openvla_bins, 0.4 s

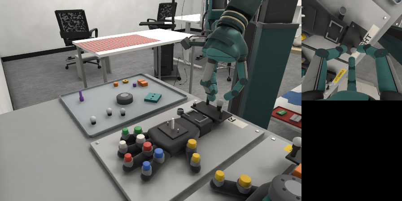R 172 -19 518, 3 88 47, 81 -29 51, 28, tips 0 -22 153, 20 11 152, -20 11 152. Base. Camera 332, -3 -88 -47

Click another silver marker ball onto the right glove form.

64 123 129 128 140 134 49 128 128 128 128 128 128 128 128 128 128 128 128
